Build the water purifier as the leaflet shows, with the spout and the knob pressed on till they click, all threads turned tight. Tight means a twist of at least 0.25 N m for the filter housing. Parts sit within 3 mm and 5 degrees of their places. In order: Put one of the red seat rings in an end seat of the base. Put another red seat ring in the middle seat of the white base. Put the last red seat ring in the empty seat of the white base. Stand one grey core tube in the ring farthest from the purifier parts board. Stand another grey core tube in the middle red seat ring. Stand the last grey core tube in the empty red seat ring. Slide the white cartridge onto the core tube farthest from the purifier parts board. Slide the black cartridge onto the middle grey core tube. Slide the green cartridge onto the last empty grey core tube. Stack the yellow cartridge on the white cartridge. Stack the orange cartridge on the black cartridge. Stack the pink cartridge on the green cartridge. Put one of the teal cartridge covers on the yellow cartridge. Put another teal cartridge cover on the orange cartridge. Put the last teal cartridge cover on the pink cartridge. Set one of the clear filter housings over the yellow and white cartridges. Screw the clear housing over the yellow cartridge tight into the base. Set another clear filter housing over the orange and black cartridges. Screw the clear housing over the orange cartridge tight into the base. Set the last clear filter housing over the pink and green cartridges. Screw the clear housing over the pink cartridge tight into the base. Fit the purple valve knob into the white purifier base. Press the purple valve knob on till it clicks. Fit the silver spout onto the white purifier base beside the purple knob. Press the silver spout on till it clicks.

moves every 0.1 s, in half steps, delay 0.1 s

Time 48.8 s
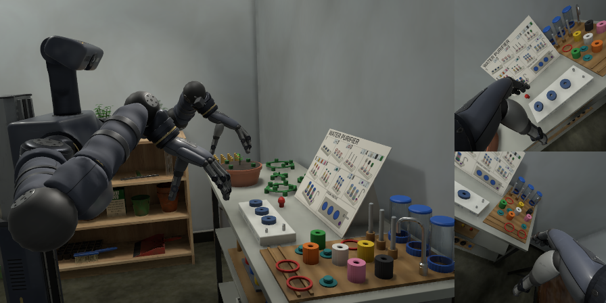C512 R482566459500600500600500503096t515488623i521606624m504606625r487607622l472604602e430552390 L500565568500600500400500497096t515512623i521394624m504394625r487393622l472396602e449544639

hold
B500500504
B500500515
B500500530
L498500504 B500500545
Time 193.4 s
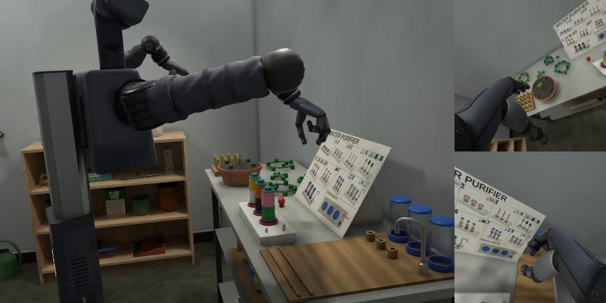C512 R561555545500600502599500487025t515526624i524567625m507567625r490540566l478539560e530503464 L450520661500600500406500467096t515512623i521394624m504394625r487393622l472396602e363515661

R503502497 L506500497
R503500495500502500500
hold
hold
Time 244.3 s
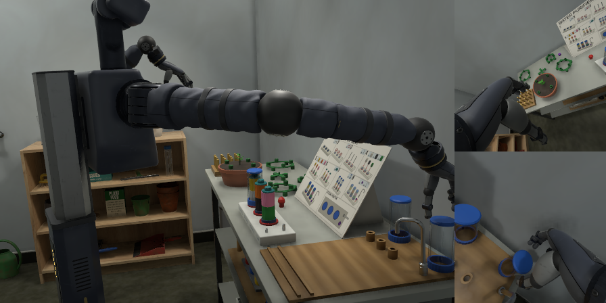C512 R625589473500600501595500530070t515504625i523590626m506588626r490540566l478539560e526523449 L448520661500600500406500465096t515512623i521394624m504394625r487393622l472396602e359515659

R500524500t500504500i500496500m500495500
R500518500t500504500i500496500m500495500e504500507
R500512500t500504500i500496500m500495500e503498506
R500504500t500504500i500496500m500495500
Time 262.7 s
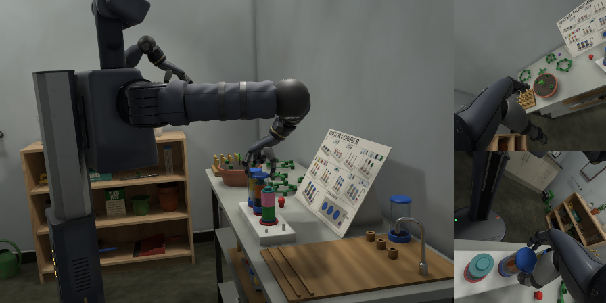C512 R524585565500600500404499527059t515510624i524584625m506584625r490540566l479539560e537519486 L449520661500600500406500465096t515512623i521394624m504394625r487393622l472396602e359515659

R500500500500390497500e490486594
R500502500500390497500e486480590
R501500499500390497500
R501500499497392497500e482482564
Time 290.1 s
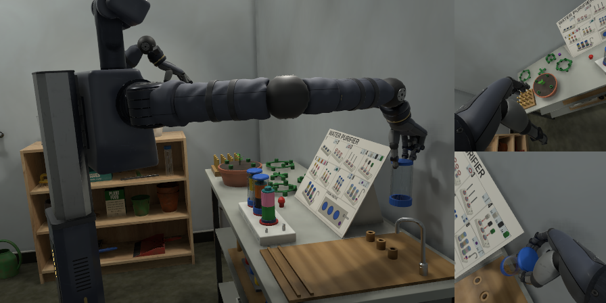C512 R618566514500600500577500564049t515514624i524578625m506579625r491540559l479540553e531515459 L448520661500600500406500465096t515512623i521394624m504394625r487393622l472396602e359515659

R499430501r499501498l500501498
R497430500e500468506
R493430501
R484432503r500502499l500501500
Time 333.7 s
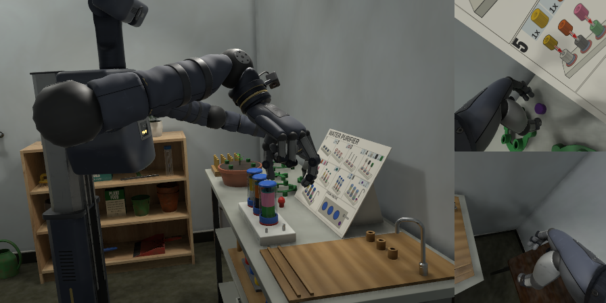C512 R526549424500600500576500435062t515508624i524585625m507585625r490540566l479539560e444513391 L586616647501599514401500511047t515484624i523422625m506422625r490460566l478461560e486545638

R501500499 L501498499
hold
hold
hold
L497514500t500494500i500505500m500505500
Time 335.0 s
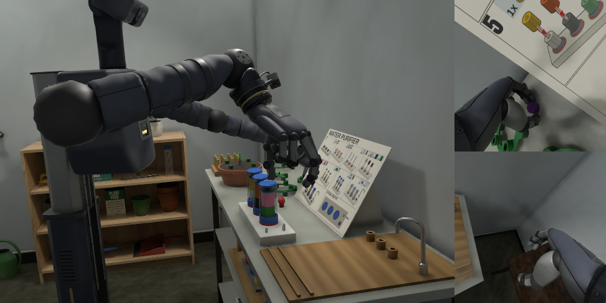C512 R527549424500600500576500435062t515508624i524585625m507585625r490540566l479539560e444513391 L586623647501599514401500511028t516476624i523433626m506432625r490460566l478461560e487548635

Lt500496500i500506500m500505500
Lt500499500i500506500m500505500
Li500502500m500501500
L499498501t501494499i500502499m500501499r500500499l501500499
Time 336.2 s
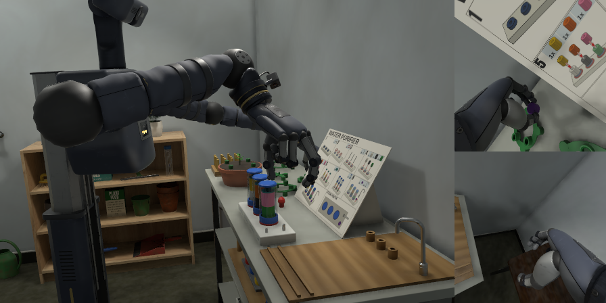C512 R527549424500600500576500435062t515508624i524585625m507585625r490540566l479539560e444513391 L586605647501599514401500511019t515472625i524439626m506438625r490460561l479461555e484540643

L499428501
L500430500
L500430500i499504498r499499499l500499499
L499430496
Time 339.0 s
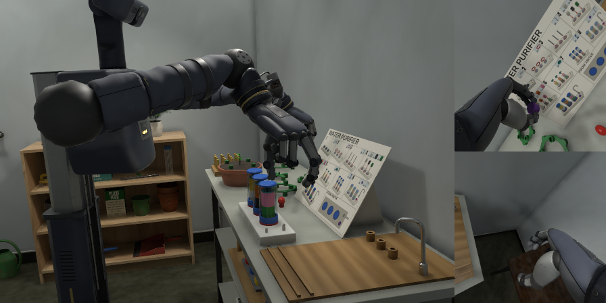C512 R527549424500600500576500435062t515508624i524585625m507585625r490540566l479539560e444513391 L567569610503599514402500517018t515471624i524439626m507438625r490457556l478458551e475526653

L448512397499506501500e521506484
L449512398499506501500e528500480
L450512399499506501500e532504476
L449512398500506500500t502489497i498506498
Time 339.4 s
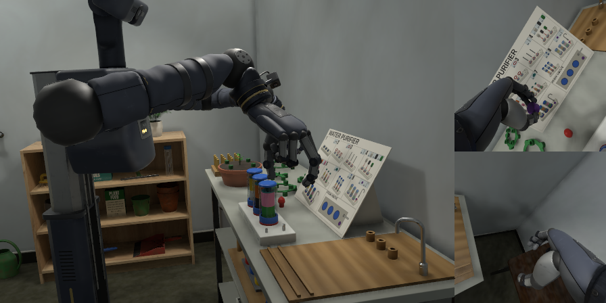C512 R527549424500600500576500435062t515508624i524585625m507585625r490540566l479539560e444513391 L556571588503599514403500522018t515471624i524439626m507438625r490457556l478458551e479527649

L449510398500506500500
L449512398500506503500
L449512398500508503500
L448512399500508500500
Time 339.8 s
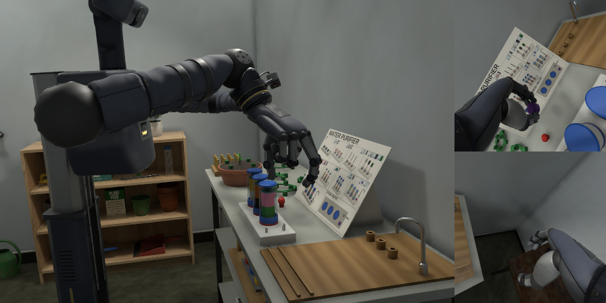C512 R527549424500600500576500435062t515508624i524585625m507585625r490540566l479539560e444514391 L545574566504599513404500526018t516472624i524439626m506438625r490457556l478458551e488530641

L448512399500506500500e551514431
L449514398500506500500e550516423
L450520399500506500500e546520416
L453536408500506500500e536528420
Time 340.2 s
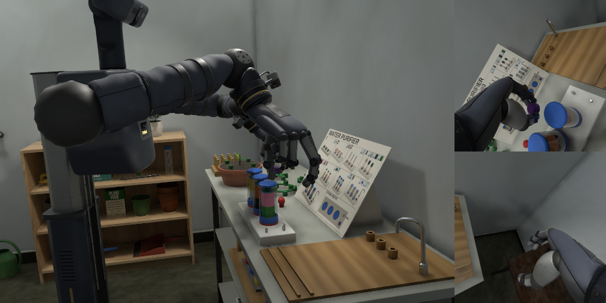C512 R527549424500600500576500435062t515508624i524585625m507585625r490540566l479539560e444513391 L534576544504599513405500531018t516472624i524439626m506438625r490457556l478458551e499534626

L459552418500506500500
L468568437
L478580458500502500500
L487586477
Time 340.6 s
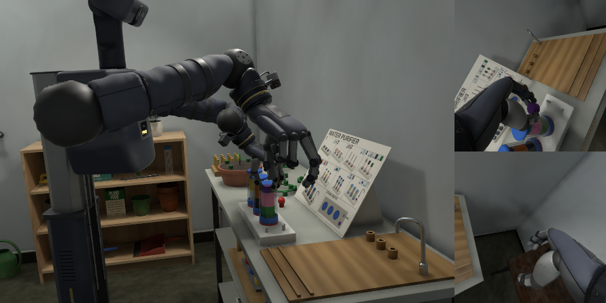C512 R527549424500600500576500435062t515508624i524585625m507585625r490540566l479539560e444513391 L526587527505599513406500535018t516472624i524439626m506438625r490457556l478458551e505542610

L493588490e488540489
L497580497e487534498
L499564499e489528502
L499536501
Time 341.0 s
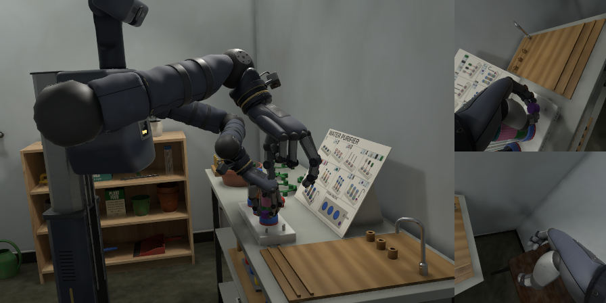C512 R527549424500600500576500435062t515508624i524585625m507585625r490540566l479539560e444513391 L524605523505599514406500535018t516472624i524439626m506438625r490457556l478458551e503551607

L499512501
hold
hold
hold
Lt500489497i499506498
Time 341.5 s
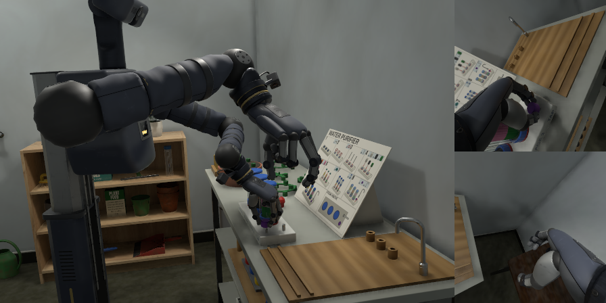C512 R527549424500600500576500435062t515508624i524585625m507585625r490540566l479539560e444513391 L524610523505599513406500535018t516472624i524439626m506438625r490457556l478458551e502553607

L501498501
hold
hold
hold
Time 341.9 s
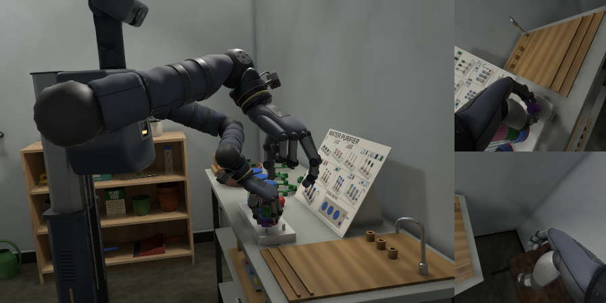C512 R527549424500600500576500435062t515508624i524585625m507585625r490540566l479539560e444513391 L524610524505599513406500535018t515472624i524439625m506438625r490457556l478458551e502553607

L501502501489500499500
L501506501477500499500
L500510503483500499500
L500508503
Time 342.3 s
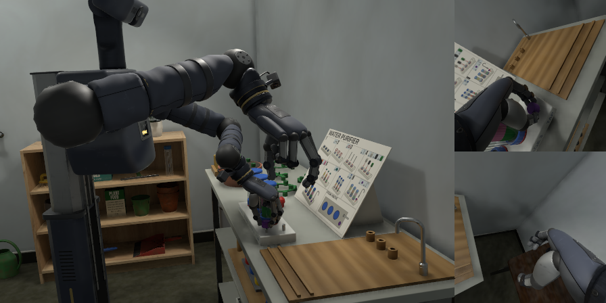C512 R527549424500600500576500435062t515508624i524585625m507585625r490540566l479539560e444513391 L524610523505600504406504535018t515472624i524439625m506438625r490457556l478458551e500554611

L500508500
L501510499
hold
L499502501
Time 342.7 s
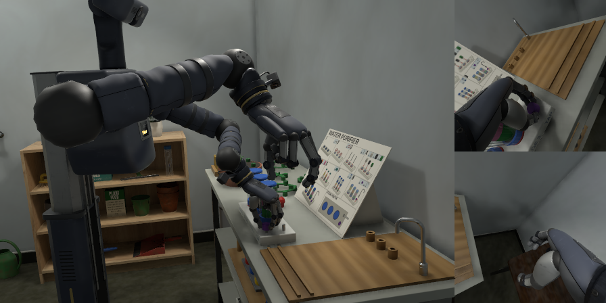C512 R527549424500600500576500435062t515508624i524585625m507585625r490540566l479539560e444513391 L524612523506600503406504535018t515472624i524439625m506438625r490457556l478458551e498556612

hold
hold
L500506500
L500512500
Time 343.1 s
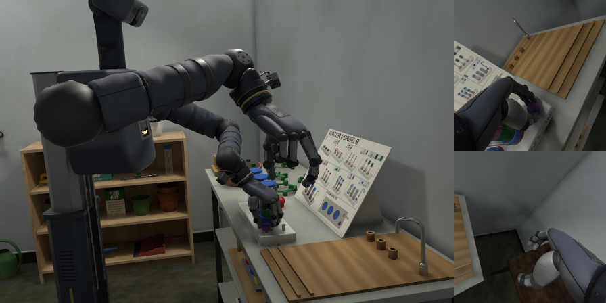C512 R527549424500600500576500435062t515508624i524585625m507585625r490540566l479539560e444513391 L524612524506600503406504535018t515471624i524439625m506438625r490457556l478458551e498556612

L500510500
hold
hold
hold
L499500501499498499500t500494499i500503500m500503499
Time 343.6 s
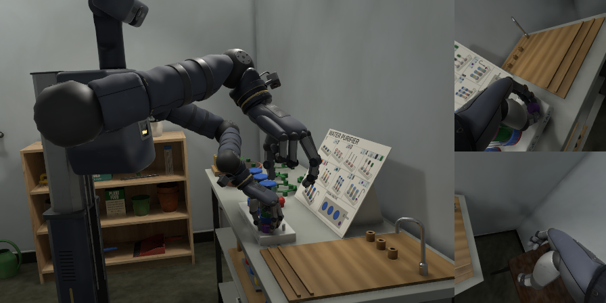C512 R527549424500600500576500435062t515508624i524585625m507585625r490540566l479539560e444513391 L524614523506600503406504535018t515471624i524439625m506438625r490457556l478458551e498557612

Lt500499500i500500501m500501500
L500498500t500502500i500499500m500499500
L500498500t500503500i499497499m500497500
L500496500t500504500i500496499m500496500
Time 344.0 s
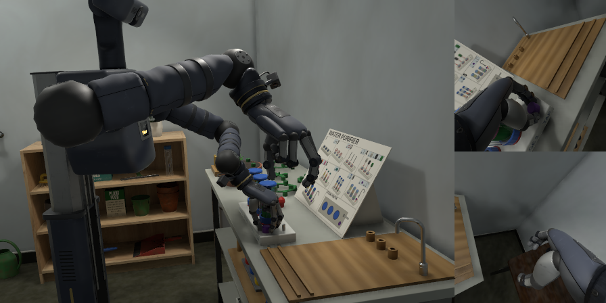C512 R527549424500600500576500435062t515508624i524585625m507585625r490540566l479539560e444513391 L524614523506600502406505534021t515473624i524438626m507436626r490457556l478458551e498557612

L500492500501502501500t500505500i500492500m500493500r500501502l500501501
L500482500507502502500t500502500i500494500m500495500r500502504l501502505
L500474497513500502500r500501503l500501503
L499474496514500501500t500499500r500501506l501501505e520478474
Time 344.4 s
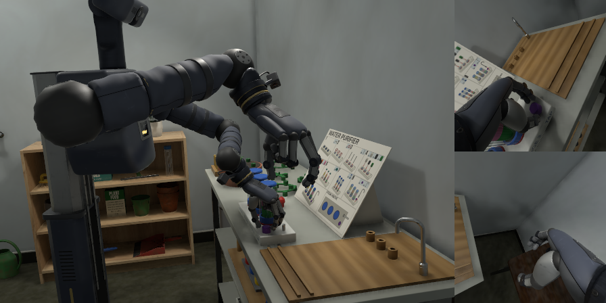C512 R527549424500600500576500435062t515508624i524585625m507585625r490540566l479539560e444513391 L524611524505600506406503535032t515477624i524431626m507430626r490459559l478460554e499556611

L500478497514500501500l501501504
L500486500r500501505
Lr500500502l500501502
Lr500500502
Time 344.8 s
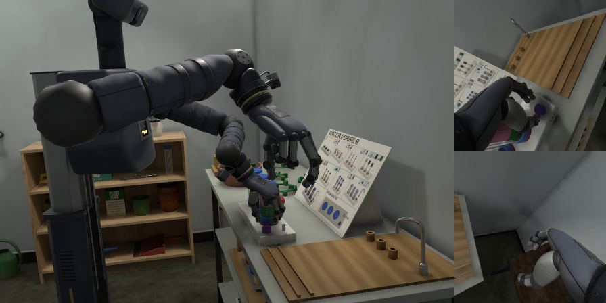C512 R527549424500600500576500435062t515508624i524585625m507585625r490540566l479539560e444513391 L524608523505599513406500535031t515476624i524430625m507430626r490460564l479461558e502552607

Ll500500501
Lt500496500i500505500m500505500
L500504500t500495500m500506500
L499506501i500505500m500506500
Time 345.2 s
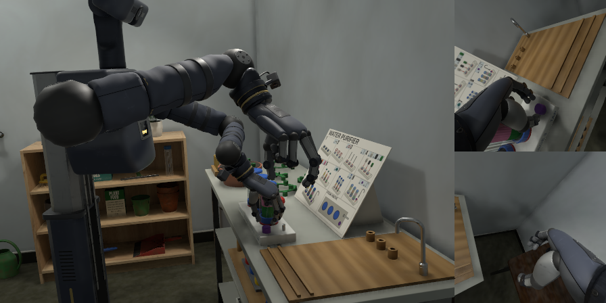C512 R527549424500600500576500435062t515508624i524585625m507585625r490540566l479539560e444513391 L524608523505599513406500535027t515475624i524432626m507432626r490460566l479461560e502552607

L499504501t500496500i500506500m500506499
Lt500496500i500505500m500506500
L500502500t500496500i500506500m500506500
Lt500496500i500506500m500505500
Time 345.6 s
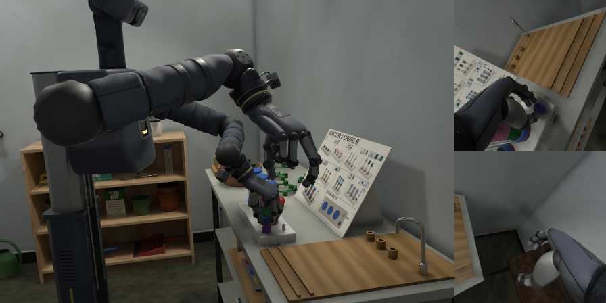C512 R527549424500600500576500435062t515508624i524585625m507585625r490540566l479539560e444513391 L524608524505599513406500535015t515469624i524439626m507440626r490459566l479461560e502552607

L500502500t500496500i500506500m500506500
L500502500t500496500i500506500m500506500
L500504500t500496500i500506500m500506500
Lt500495500
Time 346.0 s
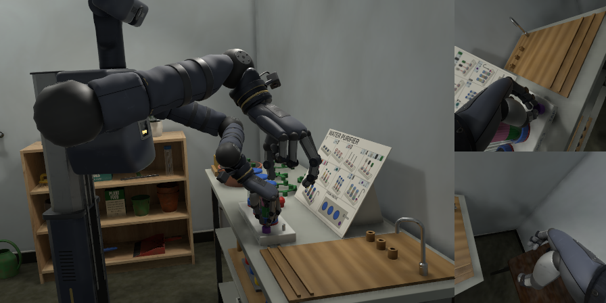C512 R527549424500600500576500435062t515508624i524585625m507585625r490540566l479539560e444513391 L524609524505599513406500535003t515465624i524446626m507447626r490459566l479461560e502553607

L500504500t500495500
L500504500t500495500
L499508501t500498500
L499512501t500494498i499504498m499503498r500500499l500500499
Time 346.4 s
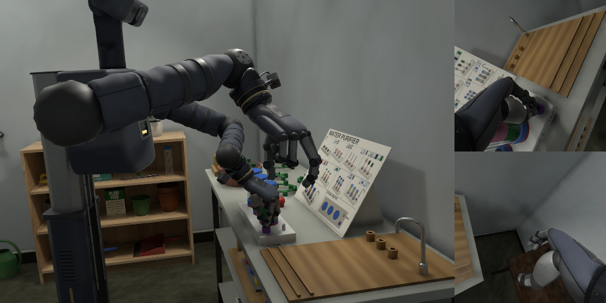C512 R527549424500600500576500435062t515508624i524585625m507585625r490540566l479539560e444513391 L524610523505599513406500535000t516460625i524449626m507449626r490459566l479461560e501553607

L499518501t501490496i498505497m499505497r500500498l500500498
L499526501t502481492i497509496m499509495r500500497l501500497
L500532503i497510496m499510495r500500497
L503536506t503485494i499505498m500505497r500500497l501499497
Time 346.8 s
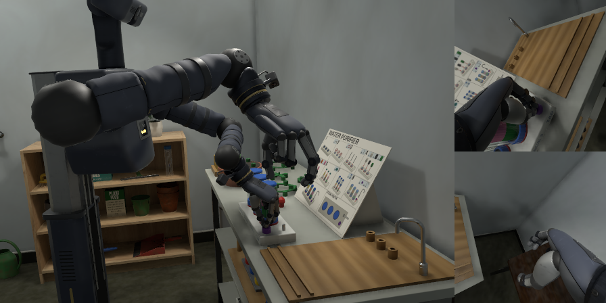C512 R526548424500600500576500435062t515508624i524585625m507585625r490540566l479539560e444513391 L524610523506599512406501535000t514460624i523452624m506452624r490460563l479461557e501554607

L503538506t503483494i499505498r500500497
Lt503489497i500504499m501503499r500500497l500500498
Lt502491498i500502500m500502500r500499498l500499499
hold
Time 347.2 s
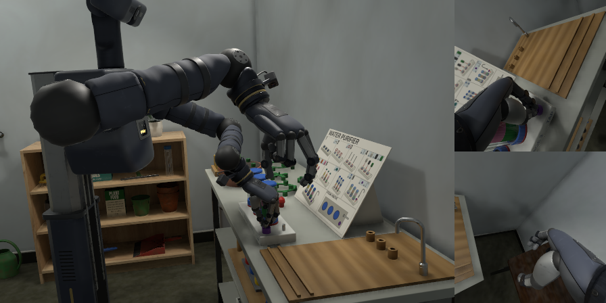C512 R526549424500600500576500435062t515508624i524585625m507585625r490540566l479539560e444513391 L524611523506599512406501535000t514463625i522455624m507453624r490460560l479460555e501554607

L498532507r500499501l500500501
L498516507t502494498i502494502m500495501r500500502
L498498507t502504499i503484503m501485501r500501505l500500503e504492502
L500494506t501512500i502476503m501480501r500501505l500500503
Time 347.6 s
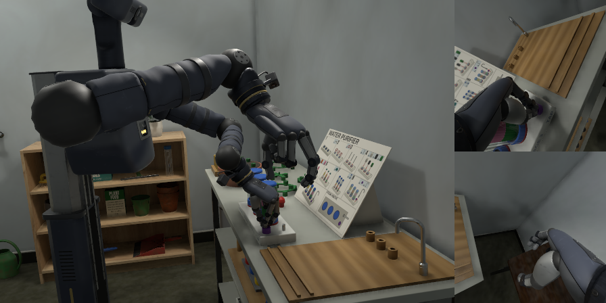C512 R526549424500600500576500435062t515508624i524585625m507585625r490540566l479539560e444513391 L524611523505599513406500535000t514462625i523455624m506451625r490459561l478460555e501554607

L500494503t501513500i502477501m500483500
L500496500i500480499m499490500l500500502
L500500500i499494499
L499512501i499500500l500501501
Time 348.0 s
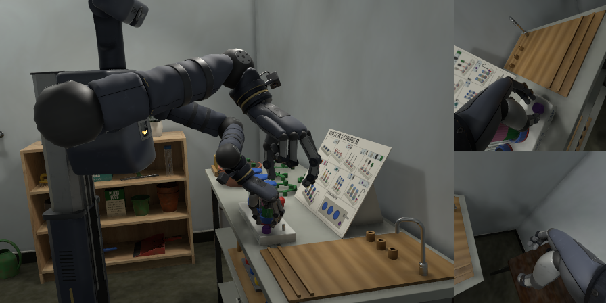C512 R527549424500600500576500435062t515508624i524585625m507585625r490540566l479539560e444513391 L524610524505599513406500535029t515475625i524429625m506432625r490460565l478460558e502553607

L499524501
L499522501
L497512500l501500501
L499504499
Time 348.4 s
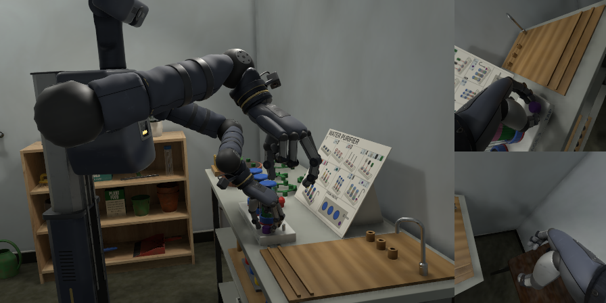C512 R527549424500600500576500435062t515508624i524585625m507585625r490540566l479539560e444513391 L524614524505599513406500535029t515475624i524431625m506431625r490460566l478461559e501555607

hold
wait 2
Lt500494500i500505500m500505500
hold
Li500505500m500505500
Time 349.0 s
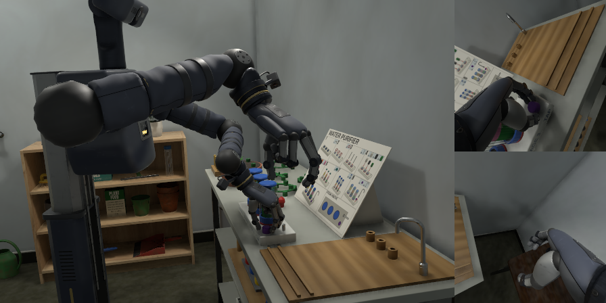C512 R527549424500600500576500435062t515508624i524585625m507585625r490540566l479539560e444513391 L524614524505599513406500535025t515473625i524433626m506433625r490460566l479461560e500555607

Lt500495500i500501500m501500500
Lt500496499i500503499m500502499l500500499
Lr500500498l500500497
Lt500495498i499505499m500504499r500500497
L500496500m500504499
L499492501r500500497l500499498
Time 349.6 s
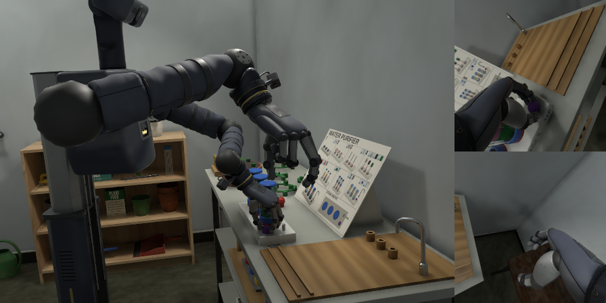C512 R527549424500600500576500435062t515508624i524585625m507585625r490540566l479539560e444513391 L524614524505599513406500535020t515470624i524435626m506435625r490460563l479461557e501555607

L499486501
L500480500
L500476500
L499482501r499499499l500500499
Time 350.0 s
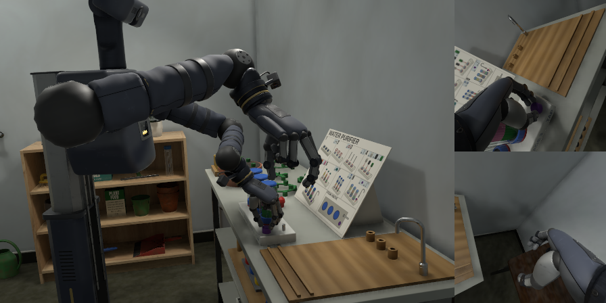C512 R527549424500600500576500435062t515508624i524585625m507585625r490540566l479539560e444513391 L524611523505599513406500535014t515467623i523438625m506438625r491460561l479460556e501554607

Lt500499500
Lt500501502i501500501m500501501r500500505l500501504
Lt500501500i501500500m500500501
Lt500499500i500502500m500501500r500500502l501501502
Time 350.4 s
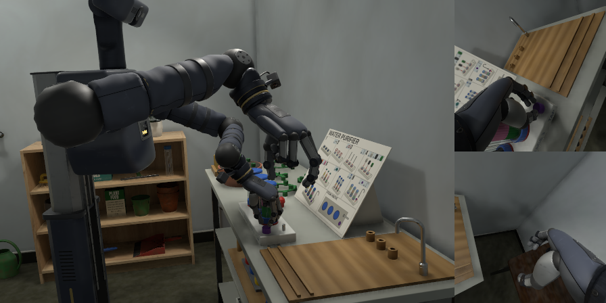C512 R527549424500600500576500435062t515508624i524585625m507585625r490540566l479539560e444513391 L524609524505599513406500535013t515466624i523439625m506439625r490460563l478460557e501553607

Lt500496500i500505500m500505500r500500502l501500501
Lt500497501r500500501
Li500505500m500505500l500500501
Lt500496500i500506500m500505500
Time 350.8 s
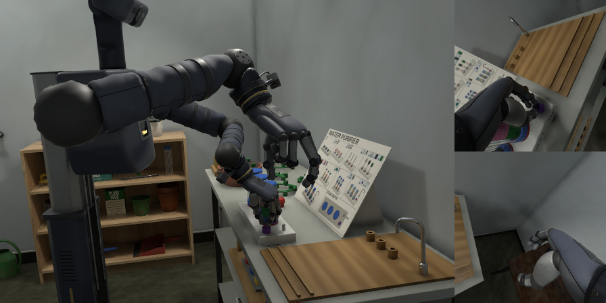C512 R527549424500600500576500435062t515508624i524585625m507585625r490540566l479539560e444513391 L524609524505599513406500535006t515464624i524443626m506442625r490460566l479461559e501553607

Lt500495500i500506500m500505500
Lt500495500m500505500
L500496500t500498500m500501500
L500492500t500495498i499503499m500503499r500500499
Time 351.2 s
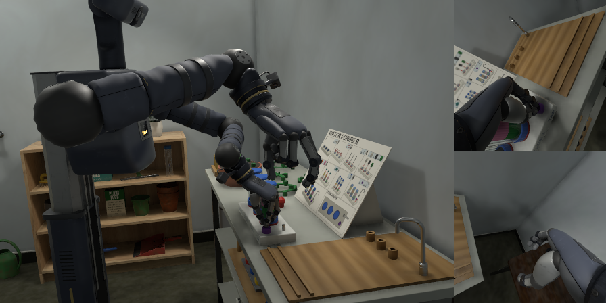C512 R527549424500600500576500435062t515508624i524585625m507585625r490540566l479539560e444513391 L524609524505599513406500535000t515460625i524449626m506448625r490460566l479461559e501553607

Lt501490497i499505498m499505498r500500497l500500497
L500504500t501488495i498506497m499506497l501500497
L500508500t500496499i499502499m500502499r500500497
Lr500500497l501499498
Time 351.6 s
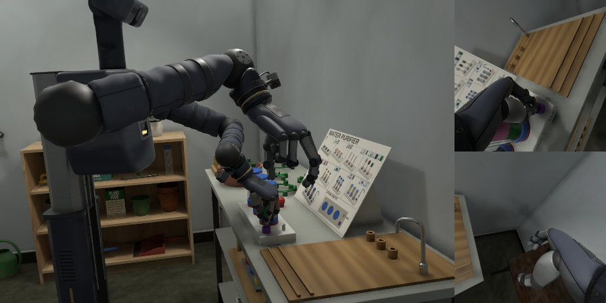C512 R527549424500600500576500435062t515508624i524585625m507585625r490540566l479539560e444513391 L524609524505599513406500535000t515457624i524450625m506450625r490460564l479461557e501553607

Ll500500498
Lr500499498l500499498
L499500501
L499486501e506488500
L501460501e511476501
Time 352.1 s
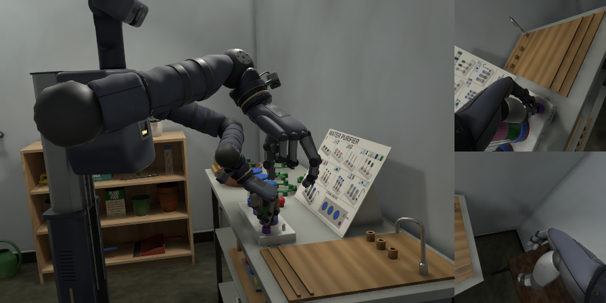C512 R527549424500600500576500435062t515508624i524585625m507585625r490540566l479539560e444513391 L523609524505599513406500535000t515458624i523449625m506449625r490459560l479460554e501554607

L501432501e514466501
L500416500l500500501e516460499
L500408500e517456498
L500406500e517454495
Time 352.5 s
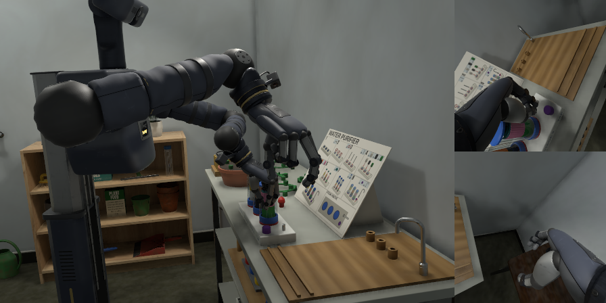C512 R527549424500600500576500435062t515508624i524585625m507585625r490540566l479539560e444513391 L524594524505599513406500535000t515458624i523449625m506449625r490459560l479459555e504547607

L500416500e514458495
L500434500e510468493
L500460500e507478496
L500484500
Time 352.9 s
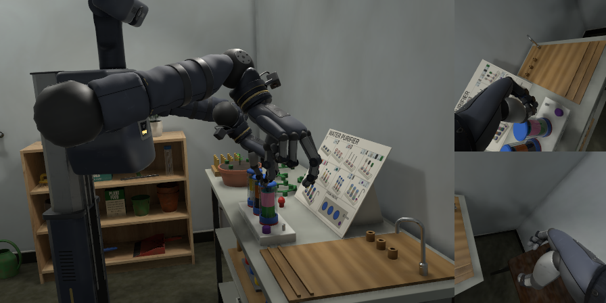C512 R527549424500600500576500435062t515508624i524585625m507585625r490540566l479539560e444513391 L524578524505599513406500535000t515458624i523449625m506449625r490459560l479459555e507539607

L500496500
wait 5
L500502500
hold
hold
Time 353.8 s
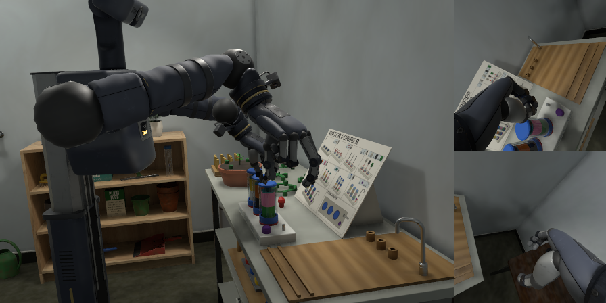C512 R527549424500600500576500435062t515508624i524585625m507585625r490540566l479539560e444513391 L524577524505599513406500535000t515458624i523449625m506449625r490459560l479459555e507537606

hold
B500500502
B500500510
B500500522
L500500503 B500500535
